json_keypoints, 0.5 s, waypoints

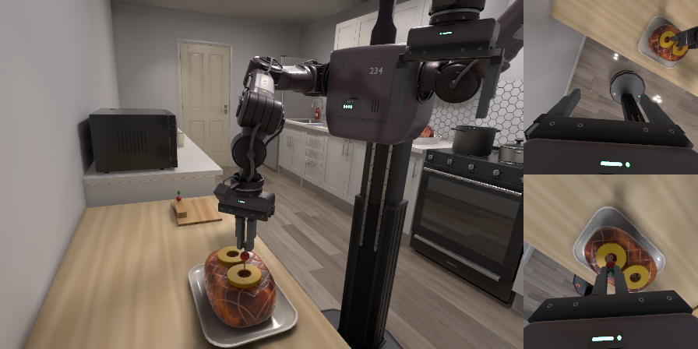R 584 3 172, 0 0 -100, 40 -92 0, 12. L 427 283 478, 0 0 -100, 0 -100 0, 110. Base. Camera 965 433 490, -68 -69 -27, -72 69 3
{"right": {"points": [583.6, 3.3, 292.4, 577.6, 17.4, 172.4, 590.2, -11.5, 172.5]}, "left": {"points": [427.1, 282.6, 597.8, 426.8, 217.6, 477.9, 426.8, 347.6, 477.8]}, "base": [0.0, 0.0, 0.000]}

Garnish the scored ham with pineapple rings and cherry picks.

{"right": {"points": [583.1, 2.4, 282.6, 579.3, 11.2, 162.6, 587.3, -7.3, 162.7]}, "left": {"points": [427.1, 283.2, 597.7, 426.9, 218.2, 477.8, 426.9, 348.2, 477.7]}, "base": [0.0, 0.1, 0.000]}
